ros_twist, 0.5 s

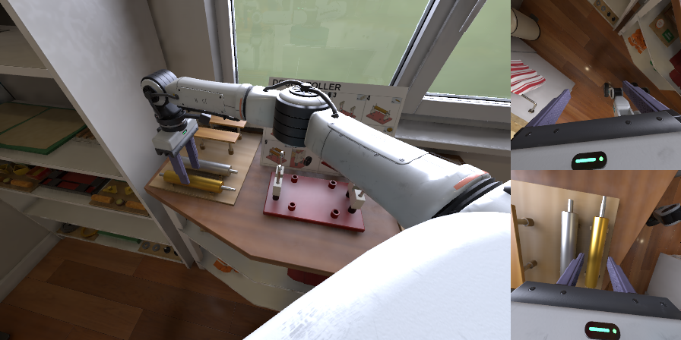R 603 -76 933, 0 0 -100, -71 70 0, 56. L 360 340 1063, 0 0 -100, 13 -99 0, 128. Head -30 45. Camera 141 -41 1361, 61 -35 -71, -50 -87 0

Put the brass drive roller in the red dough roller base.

right_twist: {linear: {x: 0.002, y: 0.002, z: -0.089}, angular: {x: 0.00, y: 0.00, z: 0.00}}
right_gripper: {position: 0.056}
left_twist: {linear: {x: 0.000, y: 0.000, z: 0.000}, angular: {x: 0.00, y: 0.00, z: 0.00}}
left_gripper: {position: 0.128}
head: {pan: 0.00, tilt: 0.00}
